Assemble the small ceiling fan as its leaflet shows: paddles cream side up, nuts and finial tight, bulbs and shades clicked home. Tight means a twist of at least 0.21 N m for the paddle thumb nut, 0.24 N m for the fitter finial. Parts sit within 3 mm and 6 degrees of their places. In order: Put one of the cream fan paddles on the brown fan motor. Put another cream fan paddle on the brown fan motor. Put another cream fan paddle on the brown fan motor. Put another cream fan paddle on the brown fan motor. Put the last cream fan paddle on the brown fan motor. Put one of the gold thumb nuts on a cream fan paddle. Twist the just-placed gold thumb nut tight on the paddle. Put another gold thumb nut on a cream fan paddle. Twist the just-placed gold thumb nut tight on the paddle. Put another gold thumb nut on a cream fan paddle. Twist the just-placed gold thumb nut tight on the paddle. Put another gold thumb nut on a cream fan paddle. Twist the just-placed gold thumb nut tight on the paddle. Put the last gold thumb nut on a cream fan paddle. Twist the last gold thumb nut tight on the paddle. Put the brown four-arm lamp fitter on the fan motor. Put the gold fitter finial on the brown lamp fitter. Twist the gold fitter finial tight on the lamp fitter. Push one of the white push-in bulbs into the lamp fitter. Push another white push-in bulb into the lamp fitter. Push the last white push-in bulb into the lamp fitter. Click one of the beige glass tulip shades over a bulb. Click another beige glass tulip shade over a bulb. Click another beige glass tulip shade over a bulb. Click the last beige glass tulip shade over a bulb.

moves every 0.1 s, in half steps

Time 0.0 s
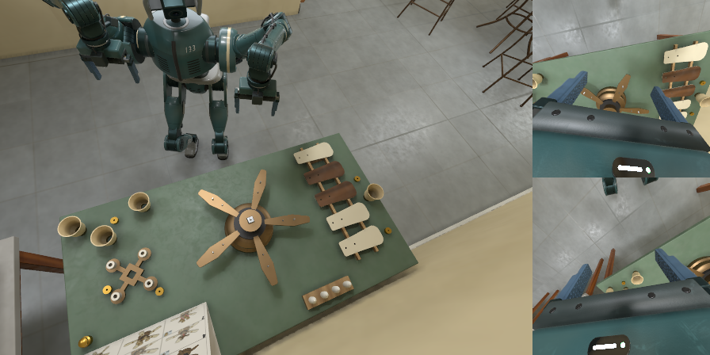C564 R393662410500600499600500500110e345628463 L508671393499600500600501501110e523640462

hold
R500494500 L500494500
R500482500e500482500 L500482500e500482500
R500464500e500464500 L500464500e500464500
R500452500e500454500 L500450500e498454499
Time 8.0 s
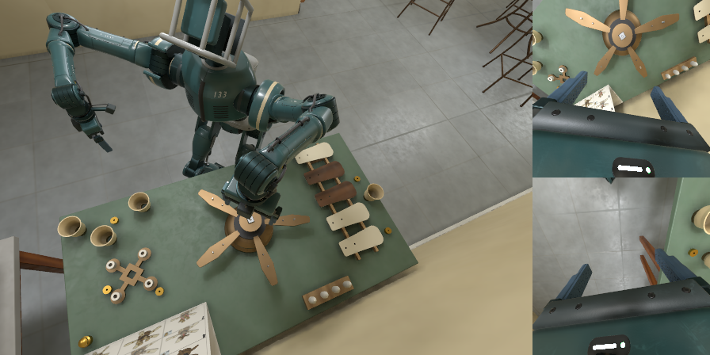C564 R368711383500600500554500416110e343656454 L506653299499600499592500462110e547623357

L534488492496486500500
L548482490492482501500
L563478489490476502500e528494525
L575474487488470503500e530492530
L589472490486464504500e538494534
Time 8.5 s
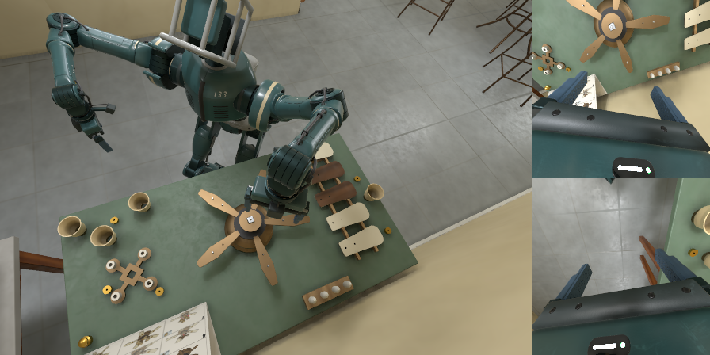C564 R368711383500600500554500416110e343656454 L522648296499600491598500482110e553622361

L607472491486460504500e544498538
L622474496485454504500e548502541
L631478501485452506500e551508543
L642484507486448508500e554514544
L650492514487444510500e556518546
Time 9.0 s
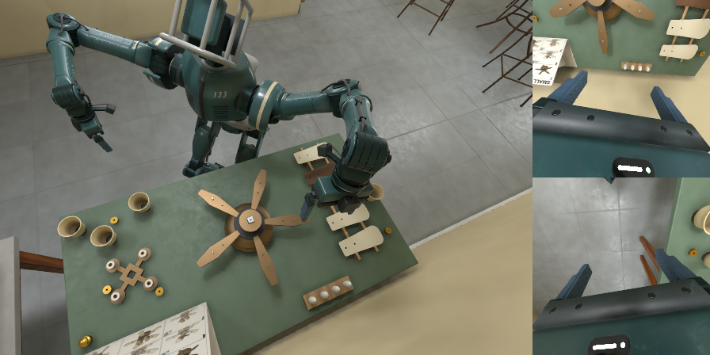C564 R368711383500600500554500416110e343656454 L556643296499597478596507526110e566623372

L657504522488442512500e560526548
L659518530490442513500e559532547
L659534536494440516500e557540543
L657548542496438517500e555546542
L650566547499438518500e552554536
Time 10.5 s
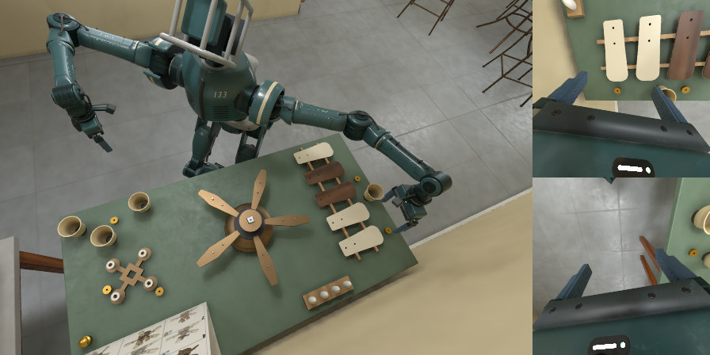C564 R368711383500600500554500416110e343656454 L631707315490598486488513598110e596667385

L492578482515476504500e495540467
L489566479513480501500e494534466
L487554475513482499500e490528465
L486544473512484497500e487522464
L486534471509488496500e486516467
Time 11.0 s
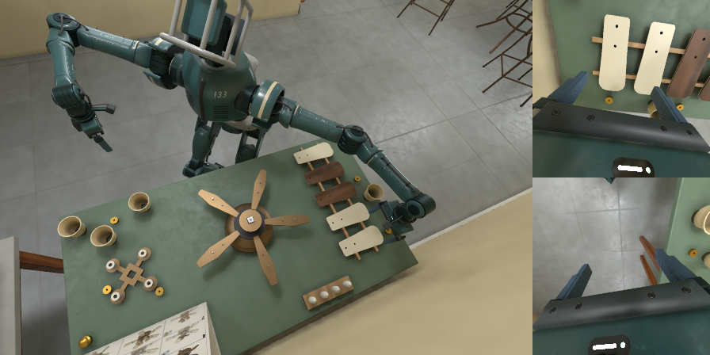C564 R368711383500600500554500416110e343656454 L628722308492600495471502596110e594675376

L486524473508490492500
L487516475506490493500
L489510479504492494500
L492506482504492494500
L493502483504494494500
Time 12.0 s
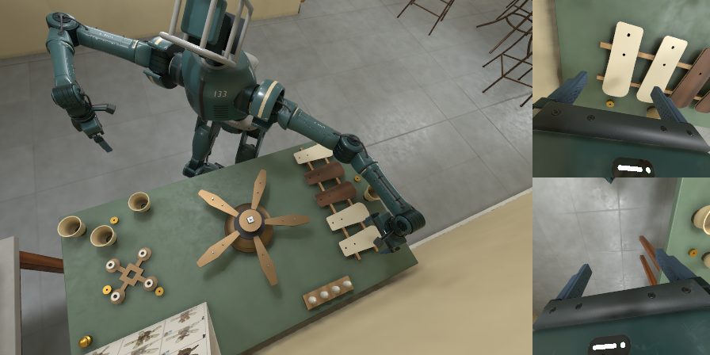C564 R368711383500600500554500416110e343655453 L625725301500600500462500592110e590677368

L500500500
hold
L500502500500500500480
L501516502
L501534502
L502560504
L502576504
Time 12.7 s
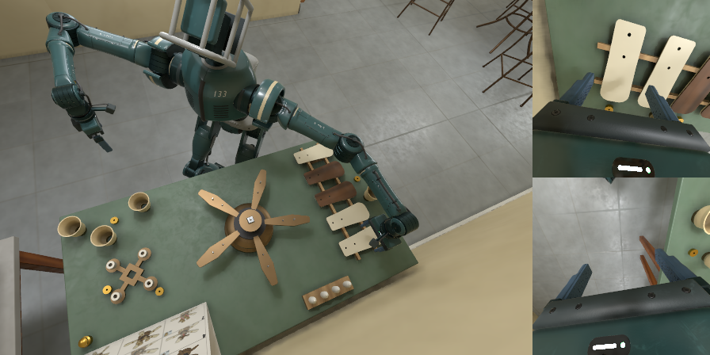C564 R368711383500600500554500416110e343655454 L625735302500600500462500592090e590678369

L502568504
L501548502500500500500
L500524500
hold
hold
hold
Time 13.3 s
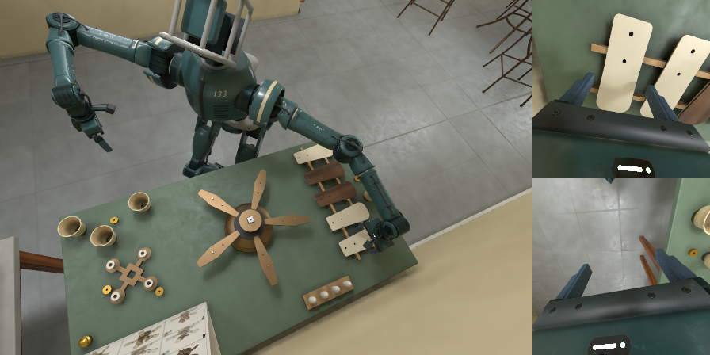C564 R368711383500600500554500416110e343655454 L625744302500600500462500592090e590679368

L500508500
L500522500
L499540498
L498550496
L498544496
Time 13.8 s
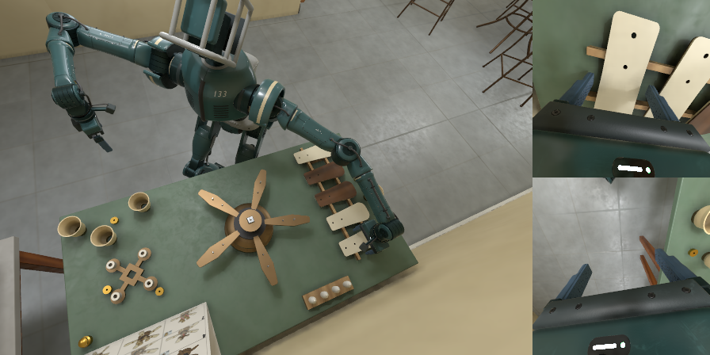C564 R368711383500600500554500416110e343655454 L625752302500600500462499592090e589682366

L500530500500502500500
L500516500
hold
hold
L500498500499500498460
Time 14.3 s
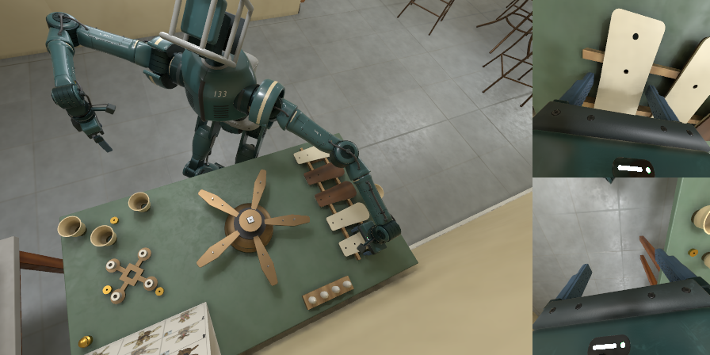C564 R368711383500600500554500416110e343655454 L625755302500600500462500593090e588683365

L500498500500500500460
L501500502500500500460
L500500500500500500460
L500500500500500500490
L500500500500500500490
L499500498500500500490
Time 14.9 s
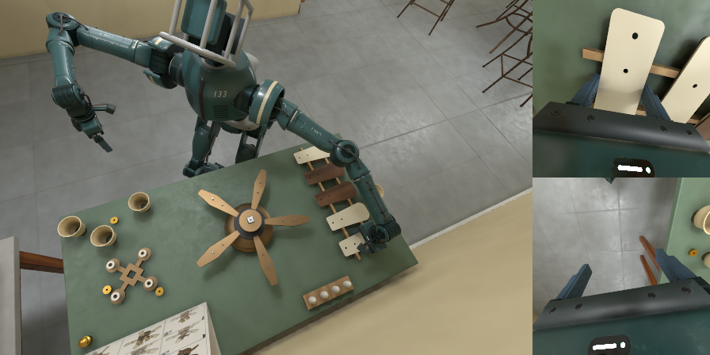C564 R368711383500600500554500416110e343655454 L625755302500600500462500593070e588683366

hold
hold
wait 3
L500496500
L500490500
L501482502
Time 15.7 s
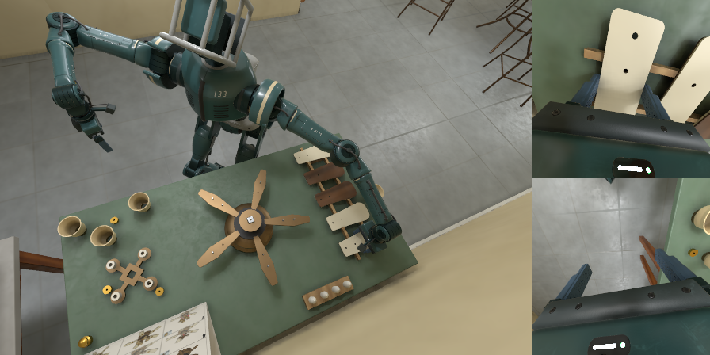C564 R368711383500600500554500416110e343655454 L625754302500600500462500593070e588683366

L498474501
L488466497500506500500
L472462490500516500500
L446464482500530500500
L420468475500544500500
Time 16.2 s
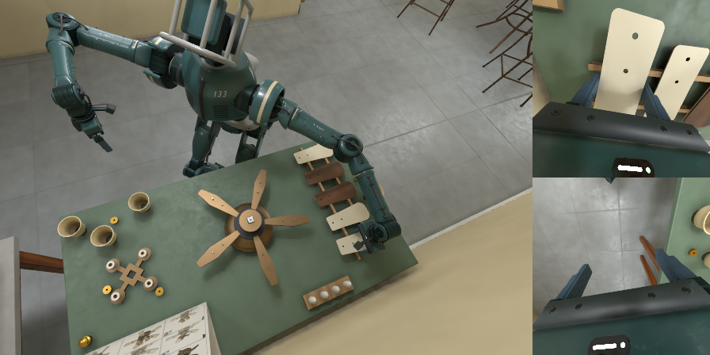C564 R368711383500600500554500416110e343655453 L616745299500600500477500597070e590679369

L397470468500558500500
L381470462500566500500
L373470458501572502500
L372470459501572502500
L372470459501570502500
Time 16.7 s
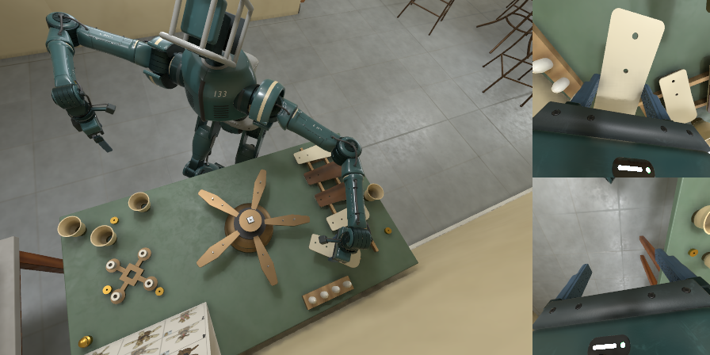C564 R368711383500600500554500416110e343655453 L584737289500600500538500592070e589680366

L373472458500570500500
L372472459500570500500e461508445
L374472460500570500500e453506442
L387472464501562502500
L404480469501554502500
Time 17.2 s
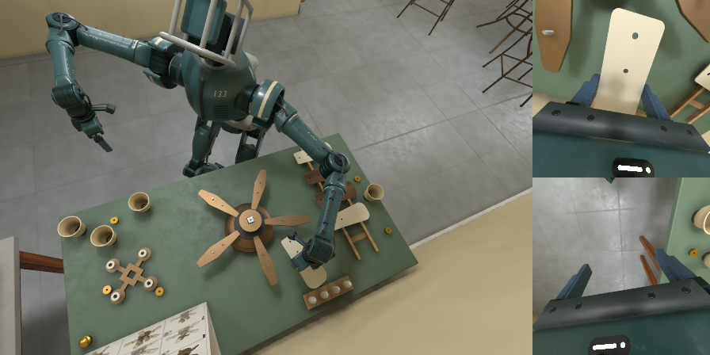C564 R368711383500600500554500416110e343655453 L552729280500600500584500554070e578683352

L431484477500538500500
L458490488500524500500
L480496493
L495500498
L500500500500500500500
L500500500
hold
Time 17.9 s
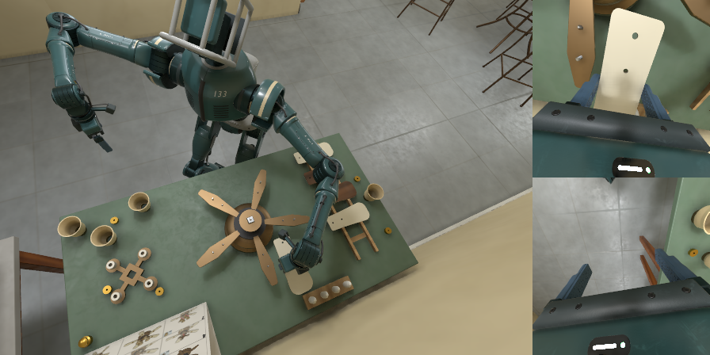C564 R368711383500600500554500416110e343655454 L544728277500600500592500540070e572683347

L497500499
L486500493
L471500482
L448500470500502500500
L431500460
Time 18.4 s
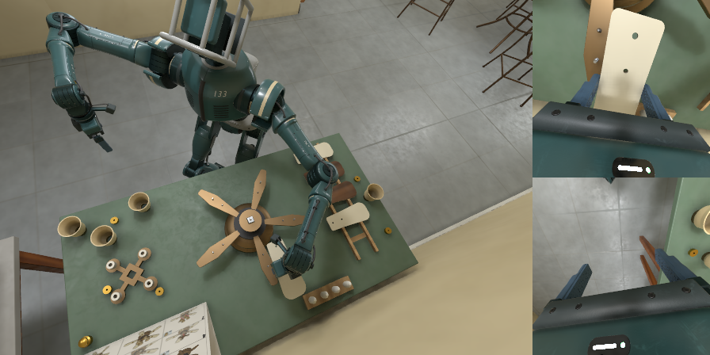C564 R368711383500600500554500416110e343655454 L536728273500600501592500539070e567684343

L434504463499502498500
L451508471
L474512485
L491516495
L500520500
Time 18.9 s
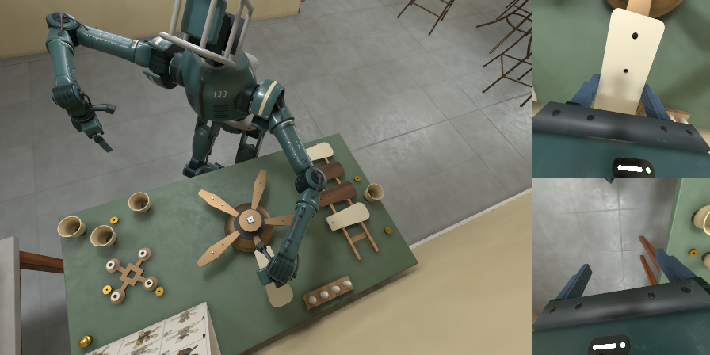C564 R368711383500600500554500416110e343655453 L528731268501600500592499539070e556685337

L500522500
L500522500
L500522500
L500518500
L500512500
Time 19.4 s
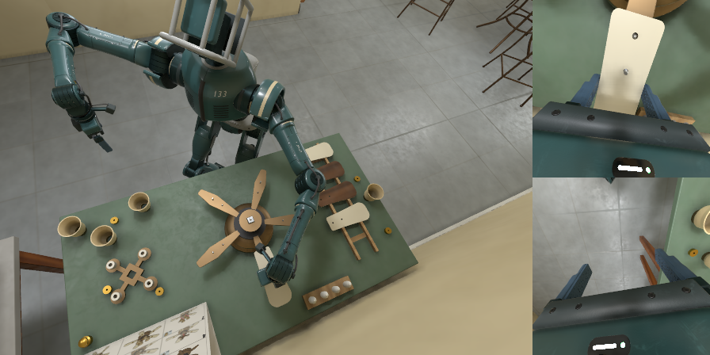C564 R368711383500600500554500416110e343655454 L528736268501600500592499539070e557687337

hold
hold
L500502500500500500515
hold
hold
hold
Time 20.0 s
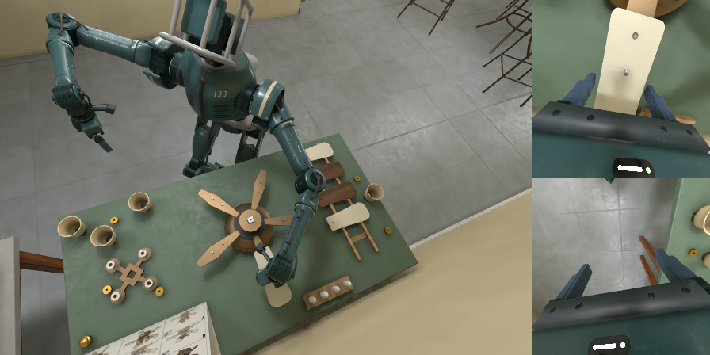C564 R368711383500600500554500416110e343655454 L528737268500600500592500539085e557688337

hold
hold
L500494500
L500488500
L500480500
L500474500
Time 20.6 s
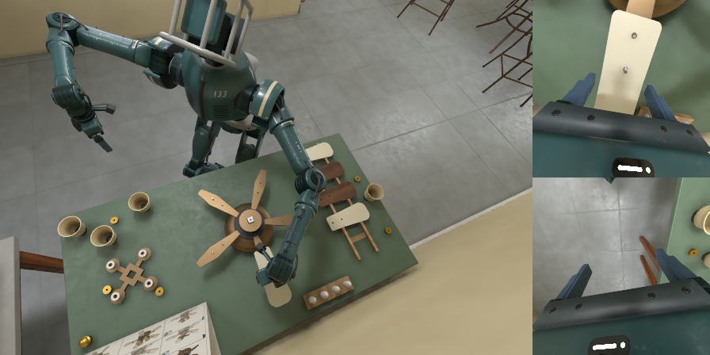C564 R368711383500600500554500416110e343655454 L528734268500600500592500539085e557687337

L500470500
L500470500
L500478500
L500488500
hold
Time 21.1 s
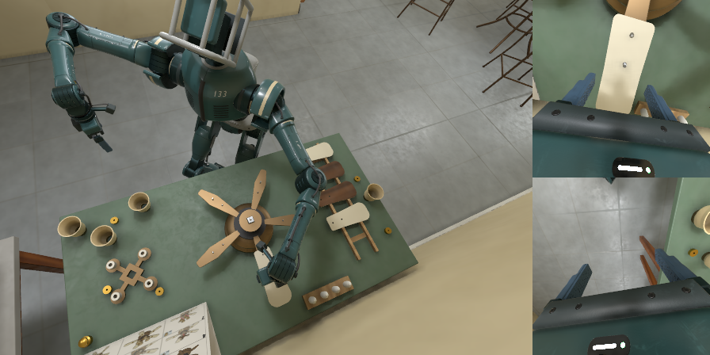C564 R368711383500600500554500416110e343655454 L528728268501600500592500539085e556685337

hold
hold
B500499503
B502499510
B504498521
L501500497 B506497534
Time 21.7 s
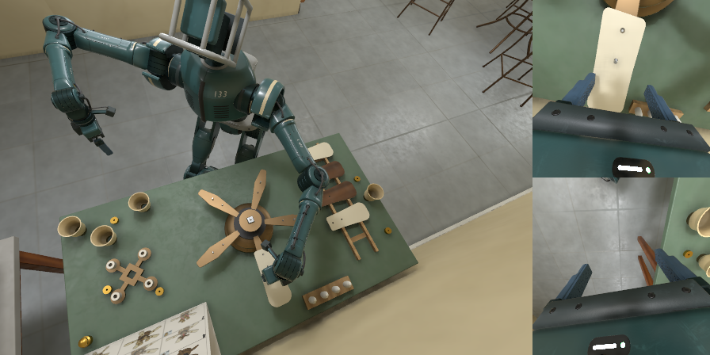C564 R369711378500600500557500418110e342655449 L534728269501600500591499542085e558685338

B508496545
B510495554
B511495562
B512494569
B513494575
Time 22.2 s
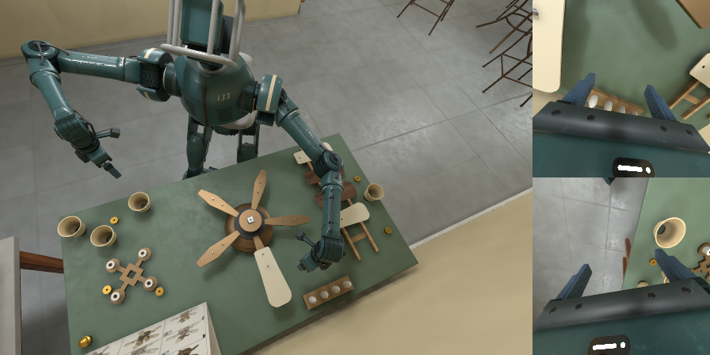C564 R381711352500600500574500433110e339655418 L565728282501600500579500561085e573685354

B514494579
B515494581
B515493581
B514493578
B513494575
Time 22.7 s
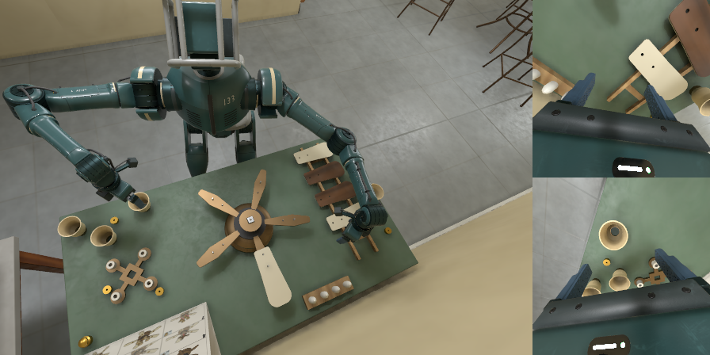C564 R405711323500600500590500457110e345655374 L601728309501600500558500581085e588685380

B513494572
B512495565
B510495556
B508496546
B506497537
